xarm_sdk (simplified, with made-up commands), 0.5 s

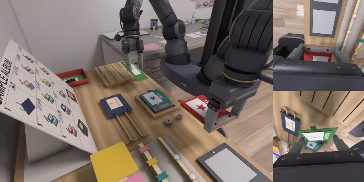R 429 -7 100, 11 38 -92, -83 -47 -29, 89. L 390 416 114, 0 0 -100, 100 0 0, 90. Base. Camera 722 581 413, -37 -74 -56, -89 46 -2
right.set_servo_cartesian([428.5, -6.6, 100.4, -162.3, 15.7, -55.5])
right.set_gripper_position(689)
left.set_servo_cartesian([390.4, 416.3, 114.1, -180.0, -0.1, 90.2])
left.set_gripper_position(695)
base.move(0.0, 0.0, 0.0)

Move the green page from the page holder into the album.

right.set_servo_cartesian([423.9, 72.6, 86.0, -171.5, 37.6, -76.8])
right.set_gripper_position(650)
left.set_servo_cartesian([390.3, 416.4, 114.4, -180.0, 0.0, 90.2])
left.set_gripper_position(650)
base.move(-0.1, 0.0, 0.0)
